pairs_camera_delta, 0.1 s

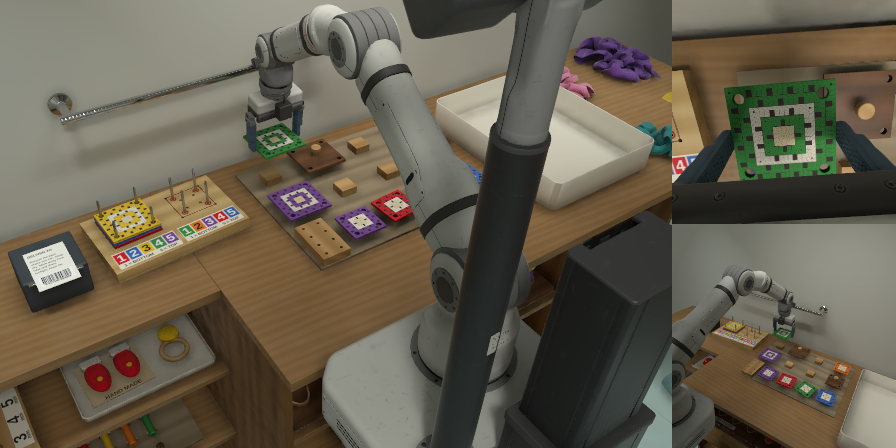R -137 -194 1580, -8 71 70, 82 -36 45, 103. Base. Camera 994, 2 -77 -64

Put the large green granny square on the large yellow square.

position x=-45 y=+19 z=-25 rotation rx=+0.0 ry=-0.4 rz=-0.3 grip=-10 | base forward=+0 left=+0 turn_left=+0.0
